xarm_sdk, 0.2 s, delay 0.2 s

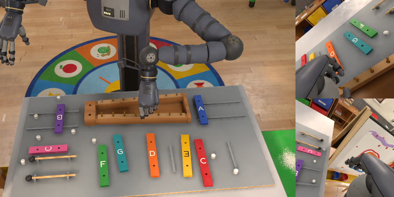R 518 -220 297, 0 0 -100, 100 0 0, 96, tips 15 -12 123, 21 106 124, 4 106 125, -13 107 122, -28 104 102. L 470 223 70, -7 -10 -99, -95 -30 10, 16, tips 17 -25 107, 17 -69 108, 6 -44 75, -10 -40 65, -22 -39 58. Camera 1389 499 1104, -68 -19 -71, -28 96 1
right.set_servo_cartesian([518.0, -220.5, 297.4, -180.0, 0.0, 89.9])
right.set_gripper_position(850)
right.move_thumb(14.9, -12.0, 123.1)
right.move_index(21.1, 105.6, 124.2)
right.move_middle(3.9, 106.3, 125.3)
right.move_ring(-12.5, 106.7, 121.6)
right.move_little(-28.2, 104.3, 102.2)
left.set_servo_cartesian([470.4, 222.7, 70.3, 174.4, -4.2, -72.0])
left.set_gripper_position(142)
left.move_thumb(16.9, -25.0, 106.7)
left.move_index(17.0, -68.7, 108.1)
left.move_middle(6.3, -43.5, 75.0)
left.move_ring(-9.8, -40.2, 65.3)
left.move_little(-21.6, -39.0, 58.4)

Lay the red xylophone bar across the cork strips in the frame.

right.set_servo_cartesian([518.0, -220.6, 297.4, -180.0, 0.0, 89.9])
left.set_servo_cartesian([470.5, 222.5, 109.3, 174.4, -4.1, -72.1])
left.move_thumb(16.8, -24.9, 106.9)
left.move_middle(6.3, -43.7, 75.1)
left.move_ring(-9.9, -40.2, 65.1)
left.move_little(-21.4, -39.2, 59.1)
